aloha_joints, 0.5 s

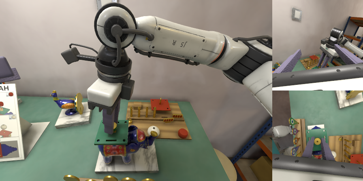R joints 103 21 -77 104 -78 95 24, 392 -8 188, 7 14 -99, 89 -46 0, 25. L joints 36 34 21 139 -84 81 26, 379 143 380, 51 -86 -7, -78 -49 38, 128. Torso joints 215. Base. Camera 156 -22 462, 80 -21 -56, -25 -97 0
[0.625, 0.593, 0.363, 2.419, -1.464, 1.415, 0.449, 1.00, 1.791, 0.360, -1.346, 1.823, -1.356, 1.665, 0.417, 0.20, 0.215, 0.000, 0.000, 0.000]

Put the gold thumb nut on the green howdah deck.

[0.625, 0.592, 0.362, 2.418, -1.464, 1.415, 0.449, 1.00, 1.778, 0.363, -1.355, 1.833, -1.370, 1.654, 0.420, 0.00, 0.215, 0.000, 0.000, 0.000]
